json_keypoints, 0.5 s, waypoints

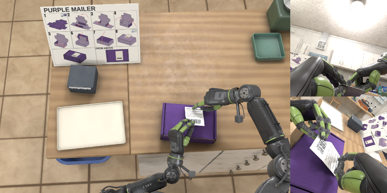R 568 -114 1000, -2 5 -100, 1 100 5, 0, tips 33 78 94, 29 110 121, 5 40 64, -10 38 59, -22 37 55. L 473 -50 1027, 89 -44 -12, -38 -57 -73, 0, tips 15 -41 124, 24 -51 125, 6 -53 124, -10 -42 60, -21 -41 54. Base. Camera 62 58 2286, 36 8 -93, 22 -98 0
{"right": {"points": [570.5, -119.9, 1119.5, 568.2, -124.4, 999.2, 568.5, -104.4, 1000.1], "thumb": [33.0, 78.4, 94.2], "index": [28.6, 110.2, 121.5], "middle": [5.5, 40.2, 63.7], "ring": [-9.9, 37.8, 58.8], "little": [-22.1, 37.4, 54.6]}, "left": {"points": [366.1, 1.7, 1042.2, 469.4, -56.1, 1020.1, 477.0, -44.8, 1034.7], "thumb": [14.9, -41.2, 124.0], "index": [23.8, -51.4, 125.2], "middle": [5.7, -53.5, 124.1], "ring": [-9.8, -41.9, 60.0], "little": [-21.2, -40.7, 54.4]}, "base": [0.0, 0.0, 0.000]}

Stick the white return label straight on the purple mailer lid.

{"right": {"points": [568.0, -120.2, 1115.2, 565.7, -124.7, 994.9, 566.0, -104.7, 995.8], "thumb": [33.0, 78.4, 94.1], "index": [28.7, 110.2, 121.5], "middle": [5.4, 40.2, 63.7], "ring": [-10.4, 37.8, 58.6], "little": [-21.8, 37.2, 54.5]}, "left": {"points": [367.4, 2.5, 1042.2, 470.1, -56.3, 1020.0, 477.8, -45.0, 1034.6], "thumb": [15.0, -44.0, 123.0], "index": [23.3, -49.5, 124.3], "middle": [5.6, -52.8, 123.7], "ring": [-9.9, -41.9, 60.1], "little": [-20.8, -40.8, 54.4]}, "base": [-0.1, 0.0, 0.000]}
